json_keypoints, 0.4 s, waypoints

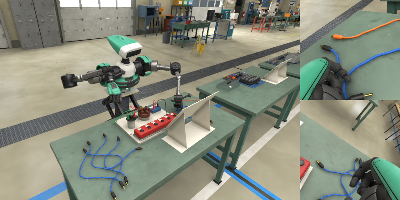R 460 -329 291, -1 0 -100, 99 -14 -2, 10, tips 17 29 106, 18 64 108, 7 44 74, -10 40 66, -22 39 59. L 483 319 17, 18 30 -94, 87 -50 0, 40, tips 15 -9 124, 15 -85 126, 6 -44 74, -10 -40 66, -21 -39 60. Base. Camera 1420 -871 917, -66 57 -48, 64 77 4
{"right": {"points": [462.0, -328.9, 410.7, 445.3, -326.4, 290.9, 475.1, -330.6, 290.5], "thumb": [17.3, 29.0, 106.3], "index": [18.1, 64.5, 108.1], "middle": [6.5, 43.7, 74.5], "ring": [-10.0, 40.1, 65.9], "little": [-21.6, 38.8, 59.4]}, "left": {"points": [461.1, 282.6, 128.9, 508.7, 303.7, 16.7, 456.8, 333.8, 16.4], "thumb": [15.1, -9.3, 124.4], "index": [15.2, -84.7, 125.7], "middle": [6.4, -44.0, 73.9], "ring": [-9.9, -40.2, 66.4], "little": [-20.7, -39.1, 59.7]}, "base": [0.0, 0.0, 0.000]}

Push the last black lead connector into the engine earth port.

{"right": {"points": [462.0, -328.9, 410.7, 445.4, -326.4, 291.0, 474.9, -330.5, 290.5], "thumb": [17.3, 29.6, 107.0], "index": [17.5, 65.2, 107.3], "middle": [6.6, 43.8, 74.6], "ring": [-10.0, 40.0, 65.5], "little": [-21.4, 38.8, 59.4]}, "left": {"points": [461.1, 282.6, 128.8, 521.6, 296.2, 16.7, 443.9, 341.2, 16.2], "thumb": [15.1, 11.6, 123.5], "index": [15.1, -105.3, 124.2], "middle": [6.4, -43.8, 74.2], "ring": [-10.0, -40.2, 66.5], "little": [-20.8, -39.2, 58.9]}, "base": [0.1, 0.0, 0.000]}
